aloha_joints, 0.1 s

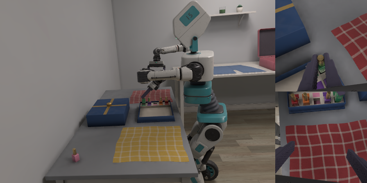R joints 126 66 -121 108 -57 74 -55, 420 -245 176, 0 39 -92, 100 0 0, 128. L joints 89 15 -102 120 -139 90 105, 470 -2 96, 68 -5 -73, -7 -100 0, 15. Torso joints 312. Base. Camera -50 1553 648, 33 -90 -29, -94 -32 -8
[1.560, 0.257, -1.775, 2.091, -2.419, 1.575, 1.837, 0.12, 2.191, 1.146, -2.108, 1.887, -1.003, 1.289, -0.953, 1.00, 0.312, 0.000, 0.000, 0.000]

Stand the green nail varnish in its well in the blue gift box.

[1.555, 0.260, -1.781, 2.091, -2.428, 1.573, 1.839, 0.07, 2.191, 1.146, -2.108, 1.887, -1.003, 1.289, -0.952, 1.00, 0.312, 0.000, 0.000, 0.000]
